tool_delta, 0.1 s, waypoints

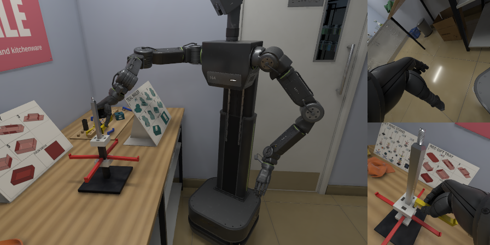R -328 347 807, 0 94 -35, -100 1 2, 7, tips 13 28 105, 17 48 106, 4 47 105, -8 34 56, -18 33 50. L 391 798 944, 0 100 0, 59 0 80, 81, tips 13 10 103, 18 -89 104, 3 -90 105, -11 -90 102, -24 -88 86. Base. Camera 1386, -1 39 92, 100 2 0

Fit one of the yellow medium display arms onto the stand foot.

R500500510499500500493t500513496i500493497m500494497r500500500l500500501 L500501499500500500500t500500500 B500500500
